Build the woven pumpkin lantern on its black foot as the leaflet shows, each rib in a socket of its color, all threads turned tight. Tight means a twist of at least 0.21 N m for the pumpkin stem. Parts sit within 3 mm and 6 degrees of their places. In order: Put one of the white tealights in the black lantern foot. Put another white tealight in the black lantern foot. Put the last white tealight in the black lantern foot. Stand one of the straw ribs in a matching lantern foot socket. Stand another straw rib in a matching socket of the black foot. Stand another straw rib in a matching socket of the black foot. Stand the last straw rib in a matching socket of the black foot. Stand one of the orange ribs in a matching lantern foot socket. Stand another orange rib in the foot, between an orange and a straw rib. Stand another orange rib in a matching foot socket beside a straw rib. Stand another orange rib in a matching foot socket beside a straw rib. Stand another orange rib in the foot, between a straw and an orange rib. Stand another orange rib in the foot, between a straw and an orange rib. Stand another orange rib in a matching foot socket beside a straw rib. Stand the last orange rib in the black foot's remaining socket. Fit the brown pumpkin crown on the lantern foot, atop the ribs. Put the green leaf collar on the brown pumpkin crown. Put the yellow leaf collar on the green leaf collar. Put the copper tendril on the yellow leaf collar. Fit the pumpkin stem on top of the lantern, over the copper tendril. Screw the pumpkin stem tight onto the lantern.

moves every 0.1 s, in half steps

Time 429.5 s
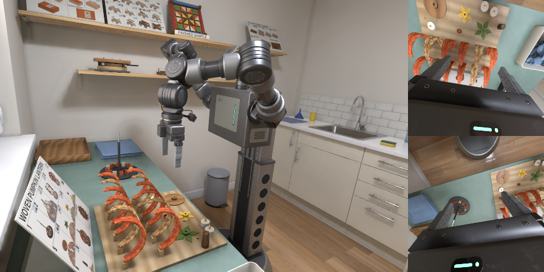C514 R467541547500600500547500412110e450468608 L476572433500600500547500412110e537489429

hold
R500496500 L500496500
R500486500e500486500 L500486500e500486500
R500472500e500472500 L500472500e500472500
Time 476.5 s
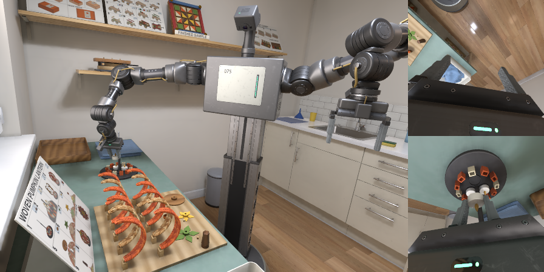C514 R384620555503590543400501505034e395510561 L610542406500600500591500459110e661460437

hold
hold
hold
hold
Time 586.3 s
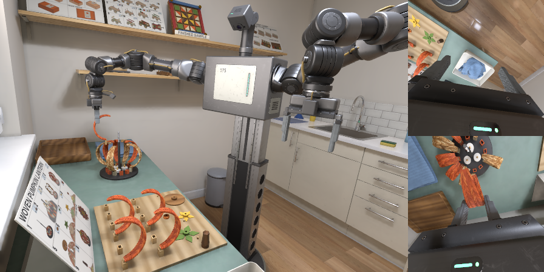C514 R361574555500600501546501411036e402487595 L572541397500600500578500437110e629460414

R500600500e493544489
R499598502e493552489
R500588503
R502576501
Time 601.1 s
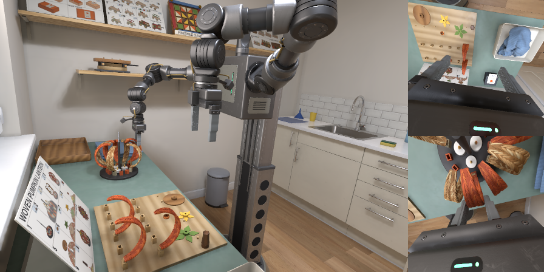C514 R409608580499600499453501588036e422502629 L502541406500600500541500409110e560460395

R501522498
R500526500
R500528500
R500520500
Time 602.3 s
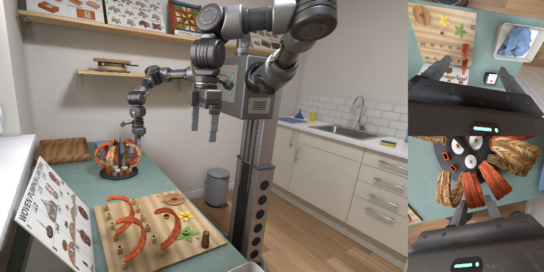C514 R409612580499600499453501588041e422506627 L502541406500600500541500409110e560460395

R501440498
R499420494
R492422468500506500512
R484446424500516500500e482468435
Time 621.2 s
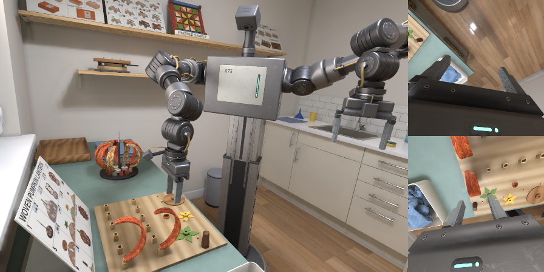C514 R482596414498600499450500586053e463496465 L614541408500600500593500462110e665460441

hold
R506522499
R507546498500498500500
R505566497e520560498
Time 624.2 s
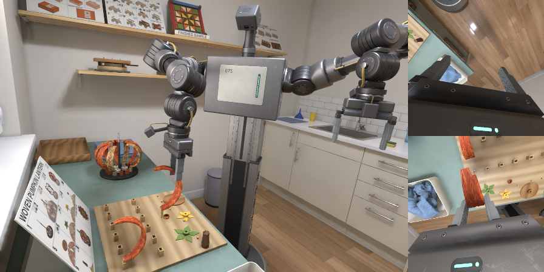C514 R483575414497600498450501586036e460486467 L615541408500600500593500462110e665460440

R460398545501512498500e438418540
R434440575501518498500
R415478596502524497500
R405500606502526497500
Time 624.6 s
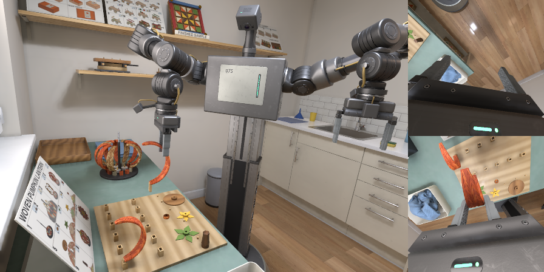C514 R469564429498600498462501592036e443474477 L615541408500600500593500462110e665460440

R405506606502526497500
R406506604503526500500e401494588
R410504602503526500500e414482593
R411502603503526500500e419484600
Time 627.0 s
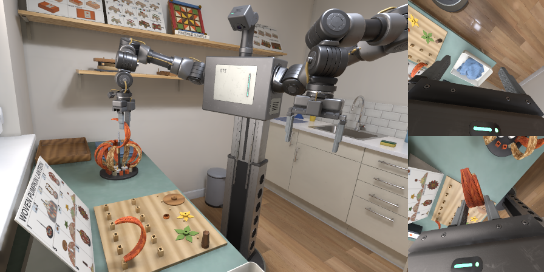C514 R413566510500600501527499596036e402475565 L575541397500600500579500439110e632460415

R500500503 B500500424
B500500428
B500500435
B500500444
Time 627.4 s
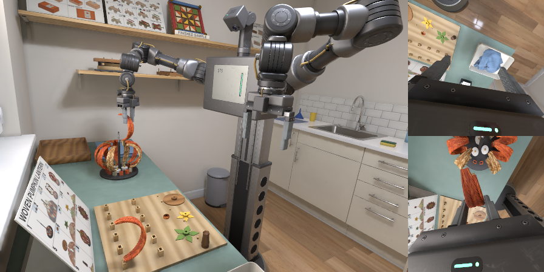C514 R408566544501600501548499588036e409475597 L540541397500600500564500423110e603460402

R502498497 B500500456
L504500498 B500500470
B500500485
R501498496500498500500 L505500497
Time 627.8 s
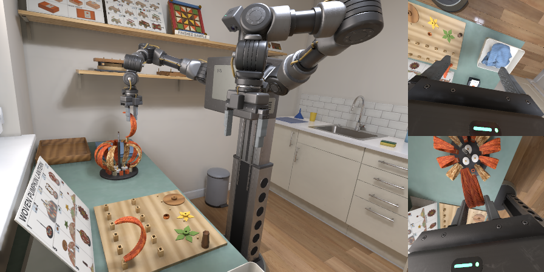C514 R408566554501600501554499584036e414475610 L529541399500600500558500418110e589460399

hold
hold
hold
hold
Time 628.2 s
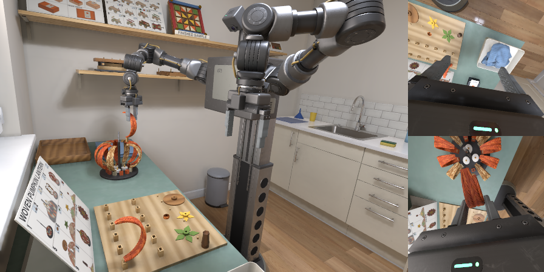C514 R408565554501600501554499584036e414475610 L529541398500600500558500418110e589460399

R497520498
R498542493503498500500
R499570494
R498590496
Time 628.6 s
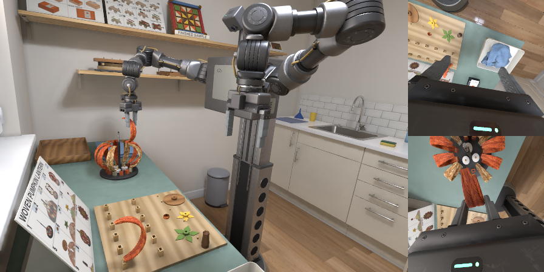C514 R408576553501600502553497585036e412479606 L529541398500600500558500418110e589460399

R500602500
R500602503e490558484
R500592503e492556484
R500576500e495562493
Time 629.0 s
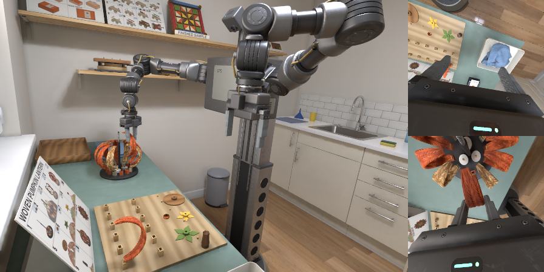C514 R407594553501600502553497585036e410491602 L529541398500600500558500418110e589460399

R500558500499500502500
R500544500
R500528500
R500516500
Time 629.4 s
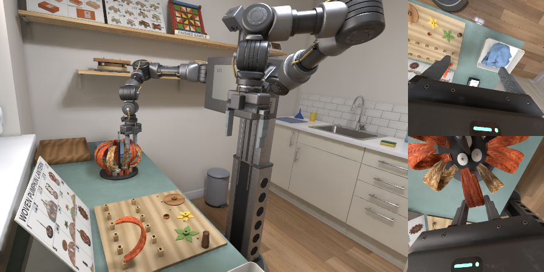C514 R407604553501600502553498585036e410499602 L529541398500600500558500418110e589460399

hold
hold
hold
hold
R502506501
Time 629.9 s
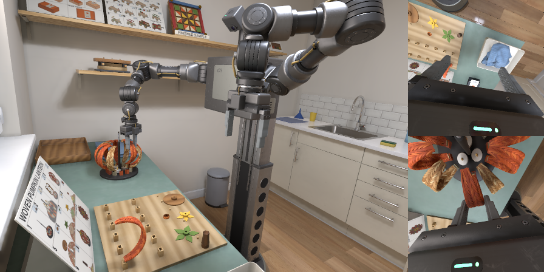C514 R407604553500600502553498585036e410500602 L529541398500600500558500418110e589460399

R503514502
R504516501
R500516500
R500518500
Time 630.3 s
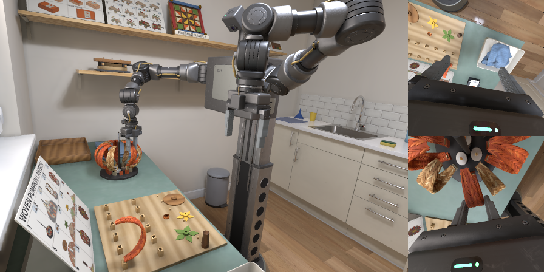C514 R408608553501600502553498585036e410502601 L529541398500600500558500418110e589460399

R500522500
R500526500
R500528500
R502520501
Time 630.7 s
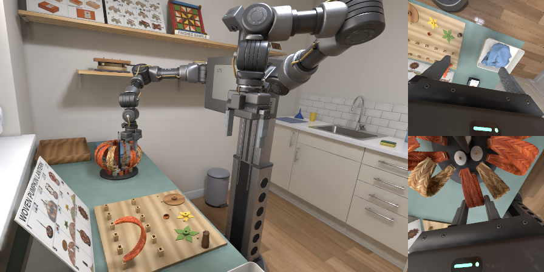C514 R408613553501600502553498585036e410505600 L529541398500600500558500418110e589460399

R502508501
hold
hold
R500502500500500500510
R500502500500500500504
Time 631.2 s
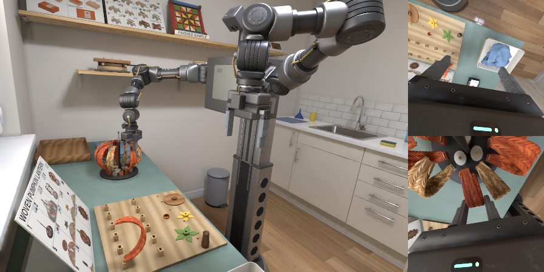C514 R408613553500600502553499585036e410506600 L529541398500600500558500418110e589460399

hold
hold
R500488500
R500468500
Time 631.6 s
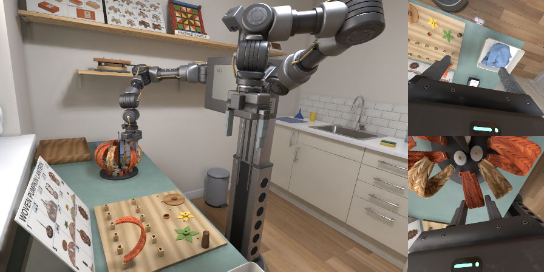C514 R408613553500600502553498585040e410506600 L529541398500600500558500418110e589460399

R498444499
R498424499
R489424476500494500500e499448489
R470442438500486500500e495456445
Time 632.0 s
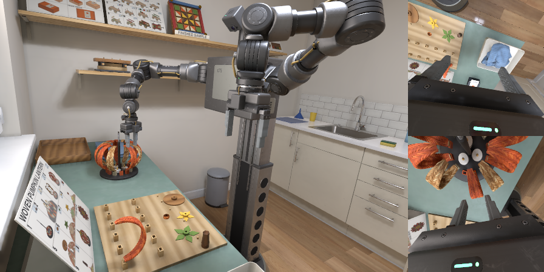C514 R407600552500600501552499586040e410498602 L529541398500600500558500418110e589460399

R450466402500480500513
R440488385502478501500
R440500382500478503500
R440504382499476502500
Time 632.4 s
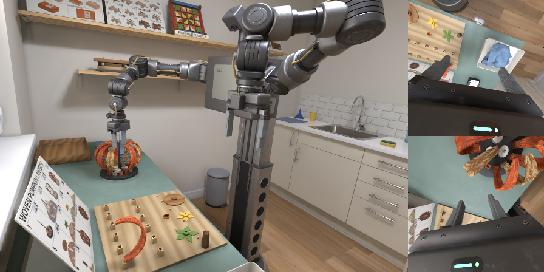C514 R396595530499600502539499592053e410495580 L529541398500600500558500418110e589460399

R441502388499476502500
R446504397499478504500
R454504410499482504500
R466504433500486503500
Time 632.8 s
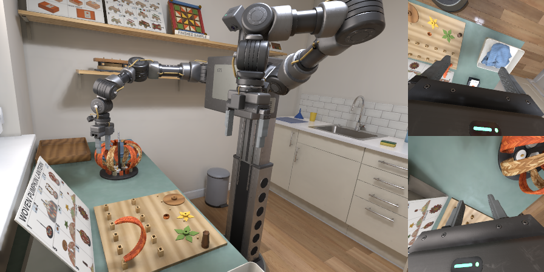C514 R386596508498600501524500597053e416499555 L529541398500600500558500418110e589460399

R478502460499492502500
R488500483
hold
hold
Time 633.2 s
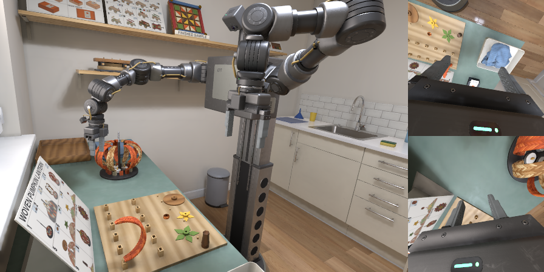C514 R383596503498600500520500598053e420502547 L529541398500600500558500418110e589460399

hold
hold
R501500498
B500500506
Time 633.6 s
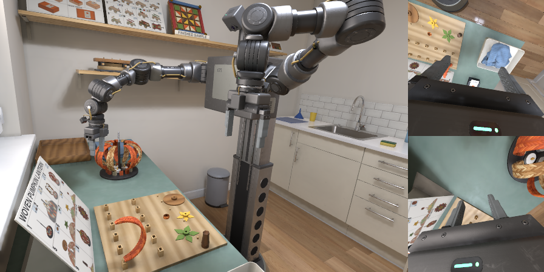C514 R383596503497600500520500598053e420502548 L529541398500600500558500418110e589460399

B500500516
B500500530
R502498497 L504500498 B500500542
L507502498 B500500554
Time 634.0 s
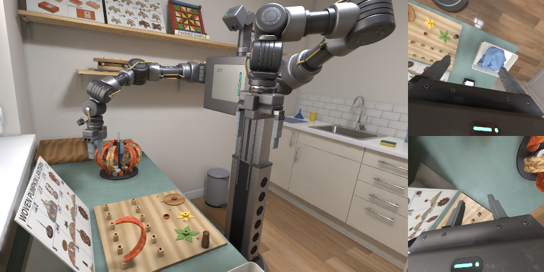C514 R386596490498600500513501599053e420502538 L540541397500600500563500423110e600460401

R504498495502498501500 L507502498 B500500563
R504500498 B500500571
L503498500 B500500577
R502500501 L502498501 B500500580
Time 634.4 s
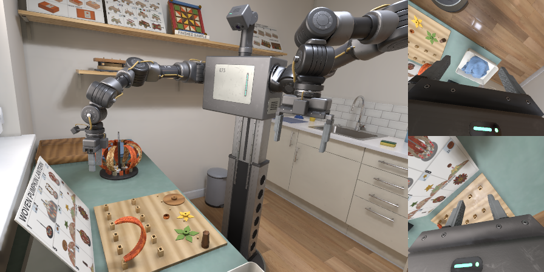C514 R401596458497600500493500600053e425502511 L571541397500600500577500437110e628460413

R501498498 B500500581
B500500582
B500500581
B500500575
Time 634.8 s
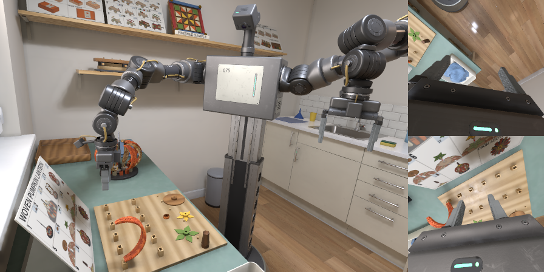C514 R423596428497600499473500596053e438502481 L602541403500600500589500454110e658460434

B500500568
R498500503 B500500562
B500500551
R496500502 B500500540
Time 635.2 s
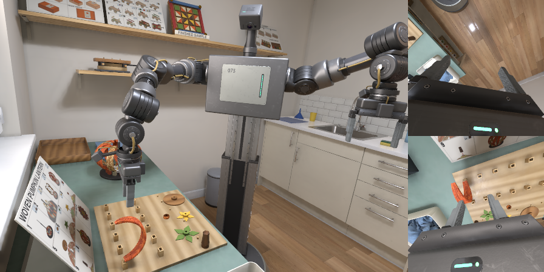C514 R451596404497600499453500588053e452502462 L631541416500600500596500473110e677460454

L496500499 B500500528
R494500501 B500500516
R493500502 L494498498
hold
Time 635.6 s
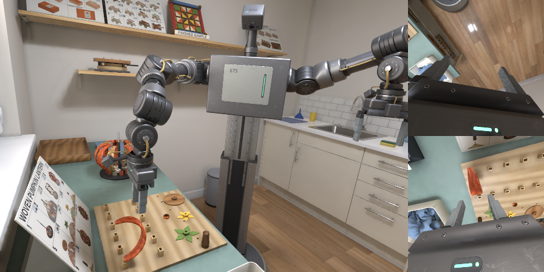C514 R459596398497600499449500586053e456502456 L638541420500600500598500478110e681460460

hold
hold
R503500500500502500500
hold
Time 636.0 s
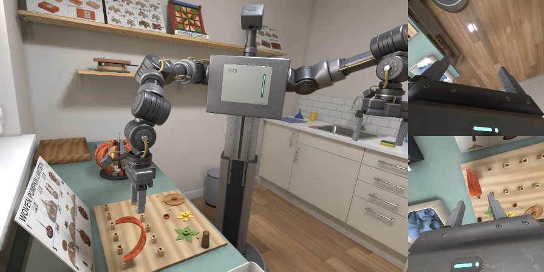C514 R458596398497600499449500586053e456502456 L637541419500600500598500478110e681460460

R502500501
L499500502
hold
hold
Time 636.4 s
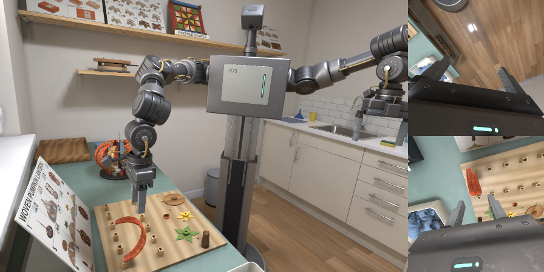C514 R458596398497600499449500586053e456502456 L637541420500600500598500478110e681460460

R503522500
R504546498
R504568498
R502570497
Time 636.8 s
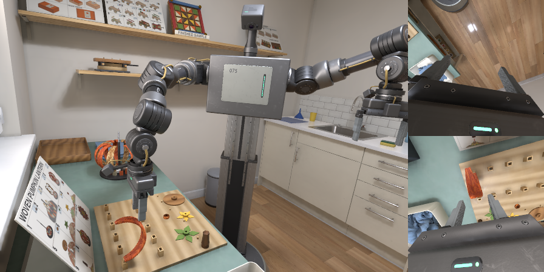C514 R459604398498600499449500586053e459508456 L637541420500600500598500478110e681460460

R500560500
R500544500
R500522500
hold
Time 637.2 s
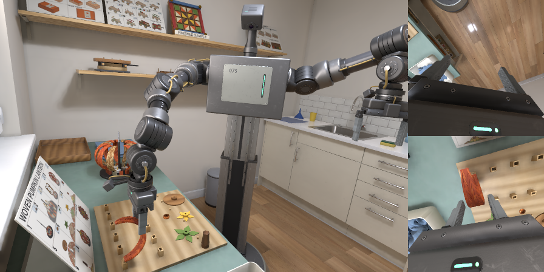C514 R459614398498600499449500586053e464516456 L637541419500600500598500478110e681460460

hold
R499500502500498500460
R497500500500500500460
R498500499500500500460
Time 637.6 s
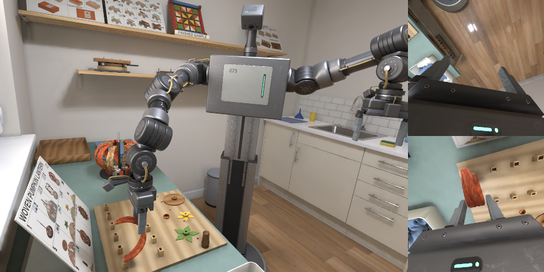C514 R459614398497600499449500586038e464516456 L637541419500600500598500478110e681460460

R500500500500500500460
R502500501500500500490
R502500501500500500490
R500500500500500500490
hold
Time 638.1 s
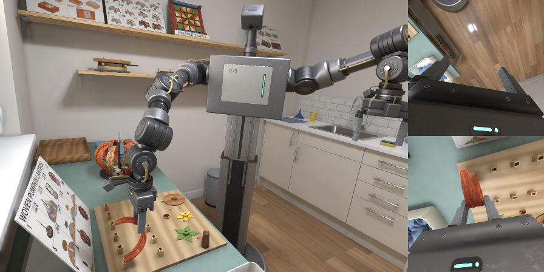C514 R459614398497600499449500586036e464516456 L637541420500600500598500478110e681460460

hold
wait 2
R500480500
R500460500
R499438502
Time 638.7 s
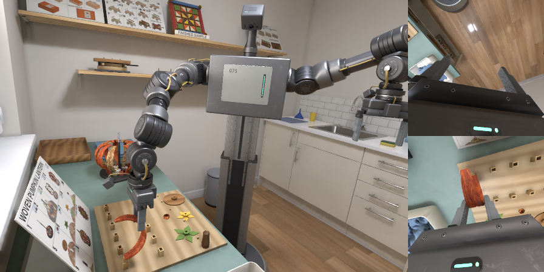C514 R459610398497600498449500586036e462513456 L637541419500600500598500478110e681460460

R500430503
R500408500
R500388500
R500372500
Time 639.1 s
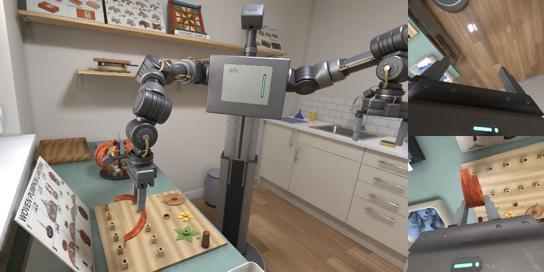C514 R459592398497600498449500586036e455499457 L637541419500600500598500478110e681460460

R499372507501502498500
R493376525501516498500e462408526
R485392549501532498500e440418542
R472434585500556497500e408436562
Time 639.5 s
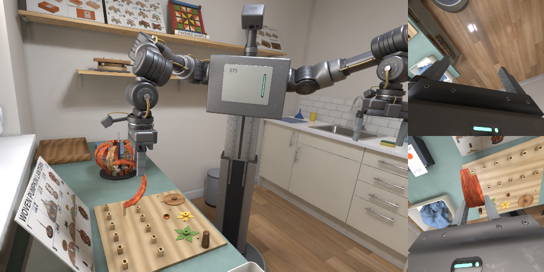C514 R458568402497600498459501591036e447481462 L637541419500600500598500478110e681460460

R462476610500576497500e391458580
R459502620501582496500e393480584
R462508613502576494500e407498580
R471506589501562496500e431500565
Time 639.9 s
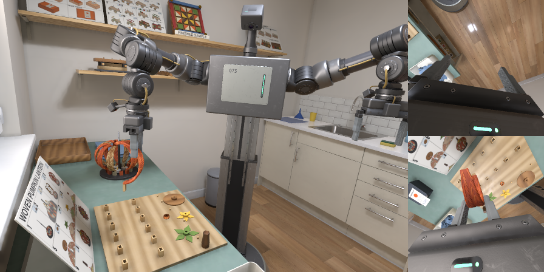C514 R450565425499600498510502600036e426476478 L637541420500600500598500478110e681460460

R482504562501544498500e460490545
R493504532501524498500
R500502513
R500502503
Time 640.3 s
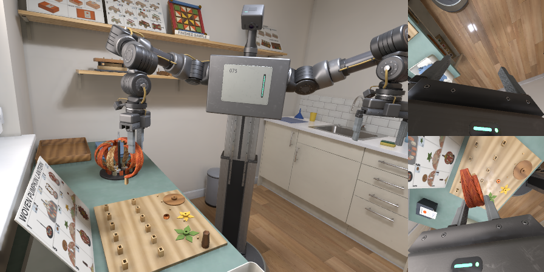C514 R447566433500600499530501595036e420475484 L637541420500600500598500478110e681460460

hold
hold
hold
B500500497
